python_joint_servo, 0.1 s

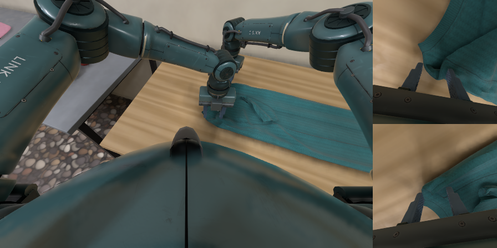R joints 94 11 -126 45 -63 71 62, 613 -169 841, -2 -5 -100, -56 -83 5, 47. L joints 97 -7 -116 77 106 -64 72, 421 -102 841, -2 -5 -100, -11 -99 5, 49. Torso joints 363. Base. Head 0 57. Camera 99 0 1277, 54 0 -84, 0 -100 0
right.servo_j([1.636, 0.195, -2.194, 0.783, -1.098, 1.247, 1.075])
right.gripper.move(0.047)
left.servo_j([1.692, -0.117, -2.022, 1.345, 1.841, -1.111, 1.256])
left.gripper.move(0.049)
torso.move(0.363)
base.move(0.000, 0.000, 0.000)
head.move(0.000, 1.001)

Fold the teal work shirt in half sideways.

right.servo_j([1.614, 0.183, -2.198, 0.762, -1.105, 1.237, 1.080])
left.servo_j([1.671, -0.122, -2.034, 1.340, 1.821, -1.089, 1.270])
head.move(0.001, 0.998)
